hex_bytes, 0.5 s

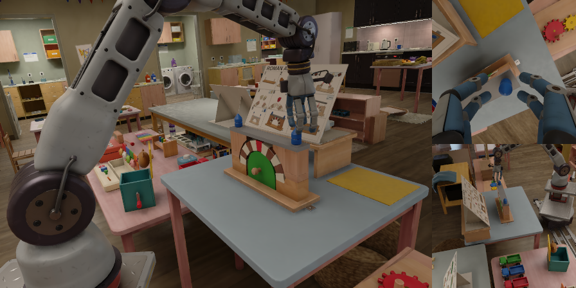R 229 223 791, 7 100 6, 3 6 -100, 53, tips 19 -35 147, 18 34 147, -18 32 146, -18 -32 146. Base. Camera 472, -3 31 95, 100 9 0

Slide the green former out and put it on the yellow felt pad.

4606756B9B09AC963493C800800800800800800800800800800800800800800800
